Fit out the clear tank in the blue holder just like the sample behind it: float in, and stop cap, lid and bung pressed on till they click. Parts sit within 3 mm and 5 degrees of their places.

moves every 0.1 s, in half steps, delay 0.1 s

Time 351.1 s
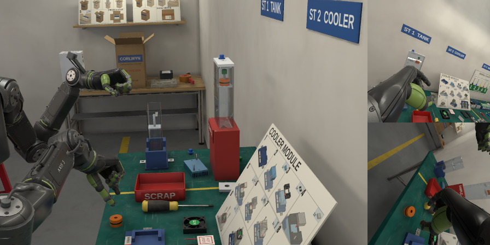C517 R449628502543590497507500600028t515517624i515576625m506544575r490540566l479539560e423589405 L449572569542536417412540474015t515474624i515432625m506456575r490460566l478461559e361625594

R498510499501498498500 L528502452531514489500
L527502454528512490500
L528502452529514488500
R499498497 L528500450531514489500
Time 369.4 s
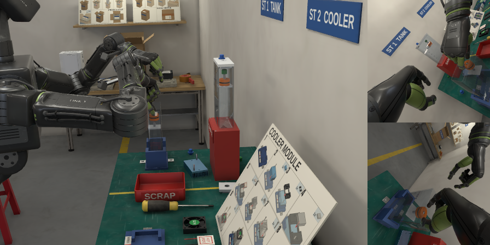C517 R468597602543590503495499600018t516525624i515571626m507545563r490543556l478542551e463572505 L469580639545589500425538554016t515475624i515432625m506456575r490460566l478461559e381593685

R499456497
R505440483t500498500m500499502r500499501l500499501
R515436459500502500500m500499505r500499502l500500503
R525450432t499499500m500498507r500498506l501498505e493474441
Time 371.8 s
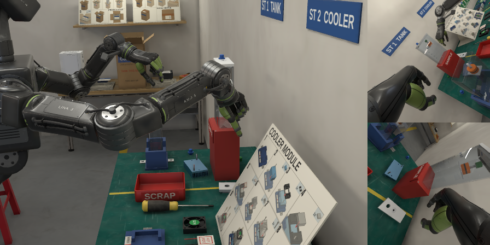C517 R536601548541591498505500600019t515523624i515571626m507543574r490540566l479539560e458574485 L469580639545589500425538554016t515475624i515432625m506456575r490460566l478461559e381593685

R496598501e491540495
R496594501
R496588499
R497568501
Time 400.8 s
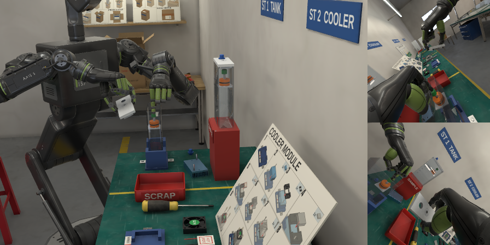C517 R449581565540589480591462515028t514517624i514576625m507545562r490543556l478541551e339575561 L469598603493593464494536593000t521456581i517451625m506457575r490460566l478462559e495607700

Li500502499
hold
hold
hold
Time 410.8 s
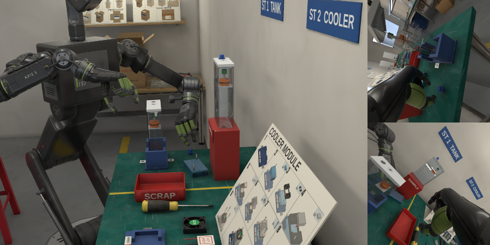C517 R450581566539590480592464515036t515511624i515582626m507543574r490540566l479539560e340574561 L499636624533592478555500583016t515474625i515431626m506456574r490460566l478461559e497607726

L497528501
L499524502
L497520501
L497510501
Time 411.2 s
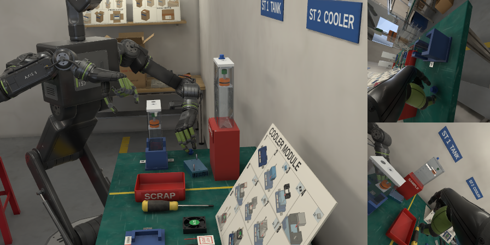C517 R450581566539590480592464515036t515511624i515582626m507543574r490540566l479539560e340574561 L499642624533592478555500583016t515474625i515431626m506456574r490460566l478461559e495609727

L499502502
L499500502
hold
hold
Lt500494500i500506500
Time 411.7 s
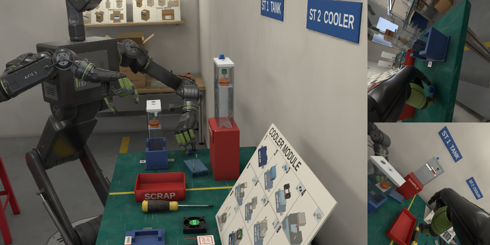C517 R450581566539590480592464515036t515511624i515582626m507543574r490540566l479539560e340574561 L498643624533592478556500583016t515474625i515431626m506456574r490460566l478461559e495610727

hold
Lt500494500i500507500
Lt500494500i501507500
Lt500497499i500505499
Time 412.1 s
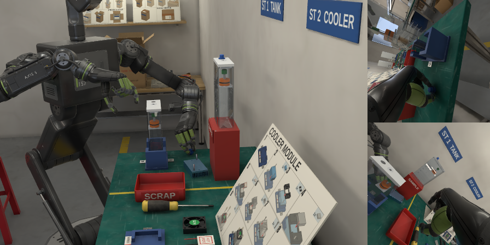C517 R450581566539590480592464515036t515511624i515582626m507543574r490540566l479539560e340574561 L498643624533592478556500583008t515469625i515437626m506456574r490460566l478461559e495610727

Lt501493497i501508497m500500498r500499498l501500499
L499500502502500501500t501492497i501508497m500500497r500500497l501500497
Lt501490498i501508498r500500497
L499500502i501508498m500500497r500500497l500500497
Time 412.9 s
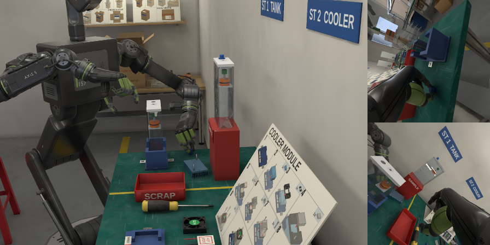C517 R450581566539590480592464515036t515511624i515582626m507543574r490540566l479539560e340574561 L498643624532592479556500583002t515465624i516442625m506456569r490460561l479460555e495609727

L499448502500502500500t501486496i502514495m500500497l500499498
L499416502t501488497i502512496m500500497r500499498
L497398501t501492498i501507498m500500497r500499498l500499498
L498392499
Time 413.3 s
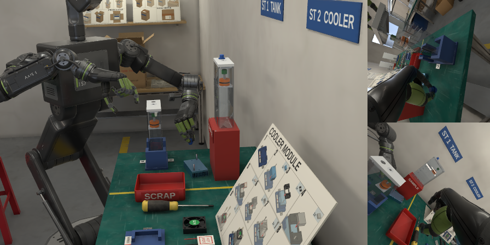C517 R450581566539590480592464515036t515511624i515582626m507543574r490540566l479539560e340574561 L499630624532592478556500583001t515465624i516442625m506455565r490459558l478459552e498606726

L498392499r500499499
L498390499i501508497
L499390502
L499390502500502500500
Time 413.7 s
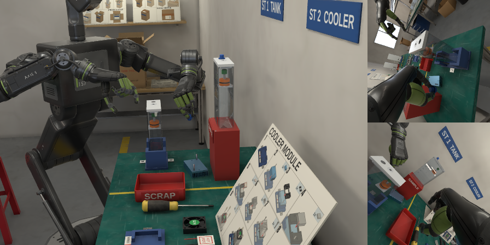C517 R450581566539590480592464515036t515511624i515582626m507543574r490540566l479539560e340574561 L499606624533592479556500583002t515465625i516442626m507455564r490458557l478458551e503597719

L494392500
L470406495499504502500
L443424488499506502500
L418448481500508500500
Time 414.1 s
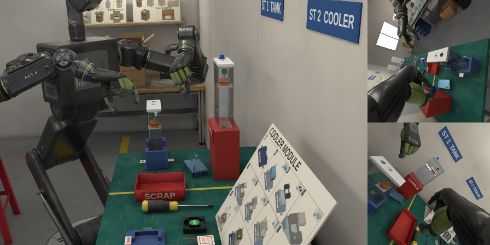C517 R450581566539590480592464515036t515511624i515582626m507543574r490540566l479539560e340574561 L494584623531592477558500582002t515465624i516442625m507455564r490458557l478458551e507586711

L402470478500510500500
L398484477500512500500
L406492479500510500500
L438512489500506500500
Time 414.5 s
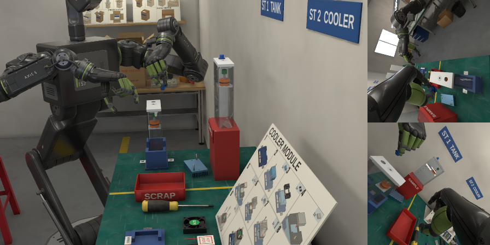C517 R450581566539590480592464515036t515511624i515582626m507543574r490540566l479539560e340574561 L473578618530592475564500577002t515465624i516442625m507455564r490458557l478458551e506581697

L471528497499504502500
L491524501
L499510502
L501502503
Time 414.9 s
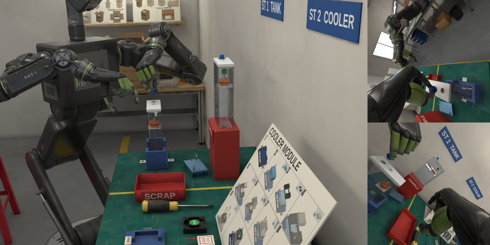C517 R450581566539590480592464515036t515511624i515582626m507543574r490540566l479539560e340574561 L467583617529592475566500575002t515465624i516442625m507455564r490458557l478458551e504583693

hold
hold
hold
L500502506496500499500
L501506509492500498500
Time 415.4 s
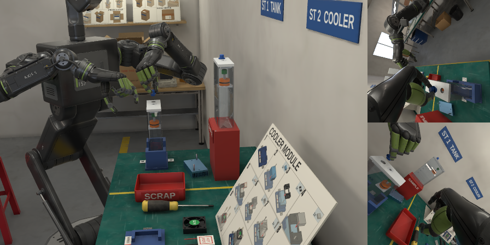C517 R450581566539590480592464515036t515511624i515582626m507543574r490540566l479539560e340574561 L467583617529592475566500575002t515465624i516442625m507455564r490458557l478458551e504584694

L501508511492500498500
L500508508492500500500r499499499
L500508506493500502500
L501508504495500503500
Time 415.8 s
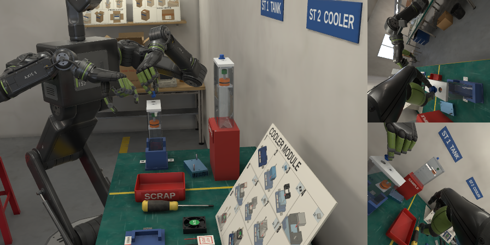C517 R450581566539590480592464515036t515511624i515582626m507543574r490540566l479539560e340574561 L467585618530590469566504575002t515465624i516442625m507455564r490457557l478458551e504587698

L501510504495500503500
L501510504497500503500
L501508503496500505500
L501510503494500505500
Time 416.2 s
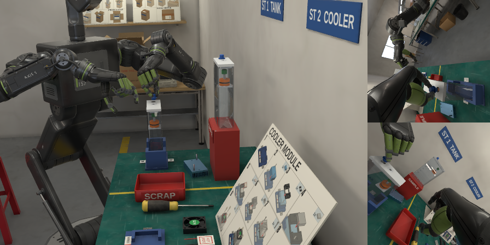C517 R450581566539590480592464515036t515511624i515582626m507543574r490540566l479539560e340574561 L468587618528590466566508575002t515465624i516442625m507455564r489457556l478458551e504590701

L499510504495500503500
L499510504497500503500
L501510503t502490497i502509497m500499499
L501512503499500502500t503489496i502511496
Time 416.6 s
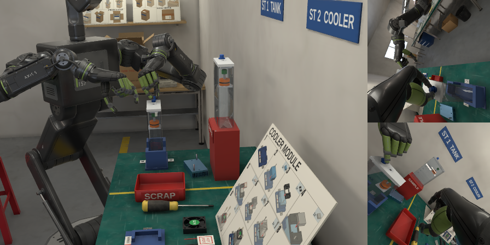C517 R450581566539590480592464515036t515511624i515582626m507543574r490540566l479539560e340574561 L468589618525590463566513575002t514465624i516442625m507455564r489457556l478458551e503593704

L499516502500500500500t503487496i502513496
L499520502t503486495i502515495
L499522502t504484495i503517494
L499524502t504483494i503519493
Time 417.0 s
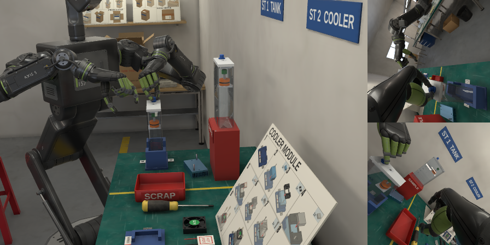C517 R450581566539590480592464515036t515511624i515582626m507543574r490540566l479539560e340574561 L468590618525589462565514574001t513464624i516441626m507454563r489457556l478458551e503594705

L499528502t504483494
L501528503
L502528501
L503500499502500501500
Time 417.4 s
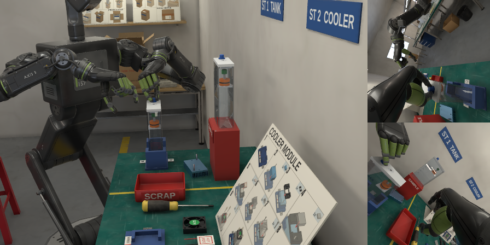C517 R449581566539590480592464515036t515511624i515582626m507543574r490540566l479539560e340574561 L467591619525589461565514574000t510462623i515440626m507455563r489457556l478458551e503595706

hold
hold
hold
hold
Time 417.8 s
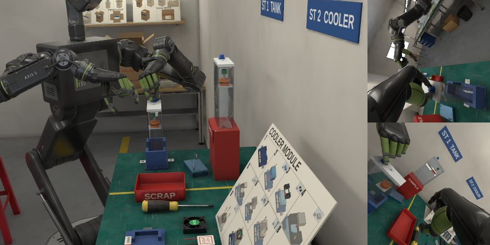C517 R450581566539590480592464515036t515511624i515582626m507543574r490540566l479539560e340574561 L468591618525589462565514574000t511463623i516441626m507455563r489457556l478458551e503595706

hold
L499498502504500501500t503490497i502513496
L499496502t501498499i501503499
Lt500501500i500499500
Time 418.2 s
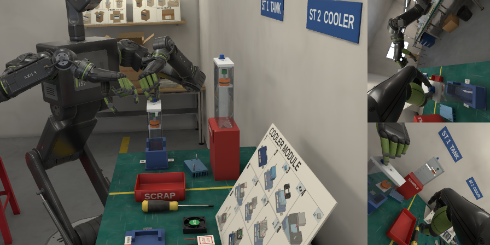C517 R450581566539590480592464515036t515511624i515582626m507543574r490540566l479539560e340574561 L468591618525589463565513574000t511463623i516441626m507455563r489457556l478458551e503594705

Lt500503500i499496500
Lt501506500i499493499m500500501r500500501l500500501
Lt502508500m500502504r500502503
Lt503507501i500497500m500503506r500501503l501502505
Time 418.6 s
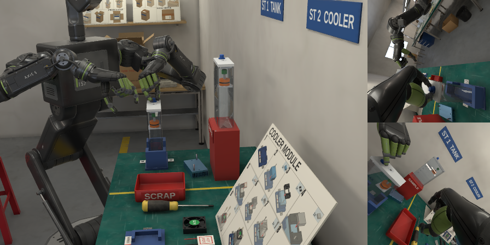C517 R450581566539590480592464515036t515511624i515582626m507543574r490540566l479539560e340574561 L468591618524590463565513575005t511466623i515437626m507455563r490457557l478458551e503594705

Lt504506501m500501504r500502506l501501503
L501494503i500501500m500500503r500500504l501503504
L505472504t504504502m500500502r500500503l501502503
L511448504499498502500t503503502m500500502r500500502
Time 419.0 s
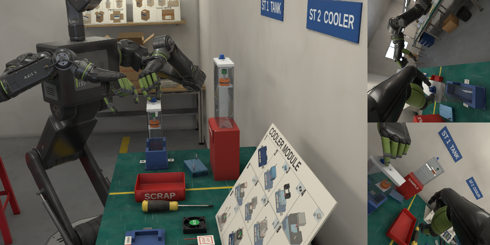C517 R450581566539590480592464515036t515511624i515582626m507543574r490540566l479539560e340574561 L468590618524590463565513575012t514472624i515433626m507457568r490459562l479460556e503594705

L532456506496488507500t500499500m500500502r500500502l500500502
L555476507494476513500m500500502r500500502
L571490508493470517500t499498499m500500502
L577496507492468518500t499499500m500500502r500501501l500499501
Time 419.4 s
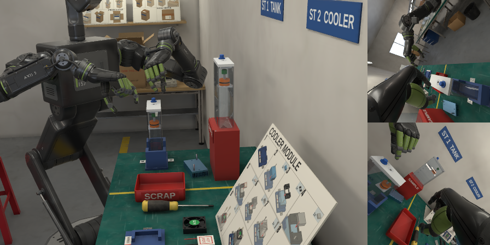C517 R450581566539590480592464515036t515511624i515582626m507543574r490540566l479539560e340574561 L475582619523590463557518580013t516473625i515434625m507457571r490459565l479462559e505590706

L577500507491468516500m499500502
L575500509489470513500m499500502
L571500508489470513500m500499502
L567500506489472513500
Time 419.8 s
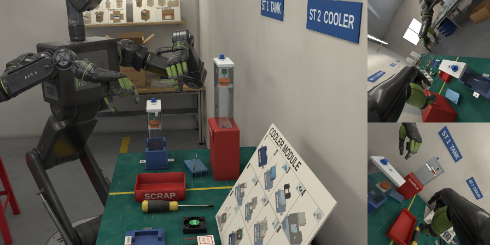C517 R450581566539590480592464515036t515511624i515582626m507543574r490540566l479539560e340574561 L492582620520590462534530589012t515472625i515434625m506457573r490460566l478461560e505593715

L551500505491478508500m500499501
L532500504494484505500
L516498503497492503500
hold
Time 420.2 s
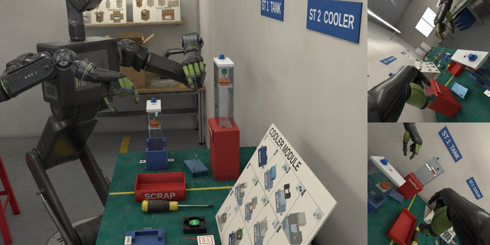C517 R450581566539590480592464515036t515511624i515582626m507543574r490540566l479539560e340574561 L504582620520589460515537591012t515472625i515434625m506456574r490460566l478461560e504595720

L499498502
hold
hold
hold
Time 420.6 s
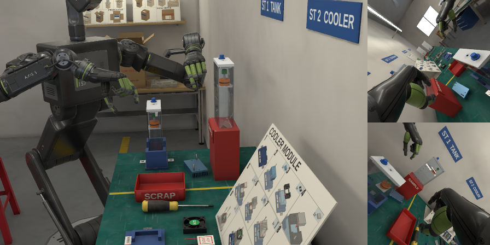C517 R450581566539590480592464515036t515511624i515582626m507543574r490540566l479539560e340574561 L504582620520589460514538591012t515472625i515434625m506456574r490460566l478461560e504595721

hold
hold
hold
hold
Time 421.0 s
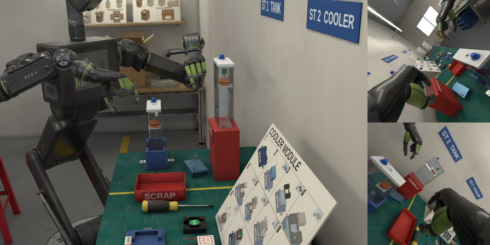C517 R450581566539590480592464515036t515511624i515582626m507543574r490540566l479539560e340574561 L504583620520589460514538591012t515472625i515434625m506456574r490460566l478461560e504595721

done
